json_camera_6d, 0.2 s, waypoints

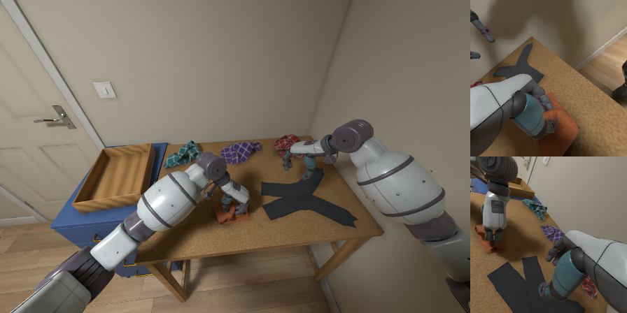R 246 58 710, 0 75 66, -65 -50 57, 55, tips 21 20 153, 30 96 155, 6 96 154. L -9 225 746, -18 74 65, -98 -14 -12, 24, tips 21 -35 153, 30 -79 154, 6 -79 154. Base. Head -6 41. Camera 1505, 0 -75 -66
{"right": {"position": [0.246, 0.058, 0.710], "rotation": [-0.761, 0.430, -0.486, -0.649, -0.501, 0.572], "gripper": 0.055, "thumb": [0.021, 0.020, 0.153], "index": [0.030, 0.096, 0.155], "middle": [0.006, 0.096, 0.154]}, "left": {"position": [-0.009, 0.225, 0.746], "rotation": [-0.004, 0.661, -0.751, -0.983, -0.140, -0.119], "gripper": 0.024, "thumb": [0.021, -0.035, 0.153], "index": [0.030, -0.079, 0.154], "middle": [0.006, -0.079, 0.154]}, "base": [0.000, 0.000, 0.000], "head": [-0.101, 0.720]}

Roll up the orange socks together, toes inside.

{"right": {"position": [0.245, 0.058, 0.709], "rotation": [-0.771, 0.424, -0.475, -0.637, -0.507, 0.581], "gripper": 0.056, "thumb": [0.021, 0.020, 0.153], "index": [0.030, 0.095, 0.155], "middle": [0.006, 0.096, 0.154]}, "left": {"position": [-0.006, 0.226, 0.747], "rotation": [-0.004, 0.661, -0.750, -0.997, -0.056, -0.045], "gripper": 0.032, "thumb": [0.021, -0.028, 0.153], "index": [0.030, -0.084, 0.154], "middle": [0.006, -0.084, 0.154]}, "base": [0.000, 0.000, 0.000], "head": [-0.102, 0.720]}
